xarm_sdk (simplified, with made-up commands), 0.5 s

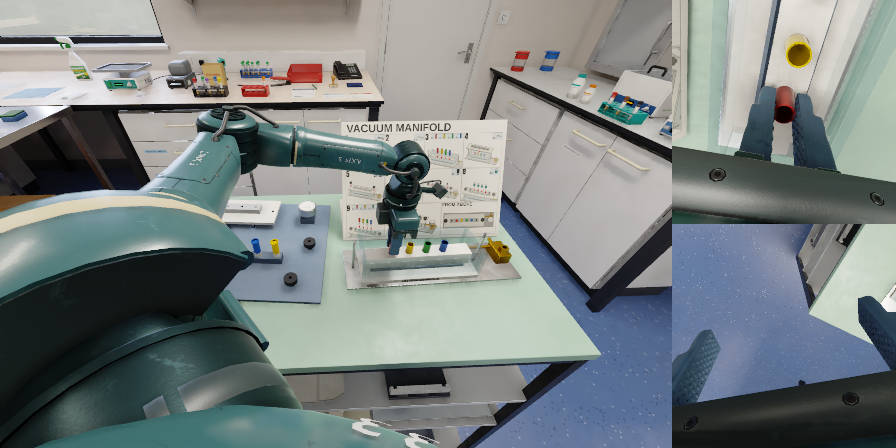R 397 -126 442, 0 0 -100, 0 100 0, 110. L 485 304 72, 0 0 -100, -62 -79 0, 15. Base. Head 47 40. Camera 87 63 514, 52 56 -64, 74 -68 0
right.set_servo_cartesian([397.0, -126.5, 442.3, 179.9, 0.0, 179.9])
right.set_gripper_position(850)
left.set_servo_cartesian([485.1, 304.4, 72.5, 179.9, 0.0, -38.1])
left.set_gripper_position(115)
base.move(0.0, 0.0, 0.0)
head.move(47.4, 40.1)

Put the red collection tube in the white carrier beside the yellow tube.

right.set_servo_cartesian([396.9, -126.5, 442.4, 179.9, 0.0, 179.9])
left.set_servo_cartesian([485.3, 304.3, 68.1, 179.9, -0.1, -38.1])
left.set_gripper_position(339)
base.move(-0.1, -0.1, 0.0)
head.move(47.2, 40.0)
